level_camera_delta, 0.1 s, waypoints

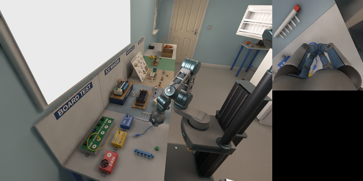R 167 772 657, -9 99 11, -15 10 -98, 0, tips 0 -7 159, 10 0 160, 0 7 160, -10 0 155. Base. Camera 824, 1 57 82, 100 -2 0

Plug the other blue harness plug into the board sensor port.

R509516506500500500500t500540466i446500443m500446442r544500457 B501500500
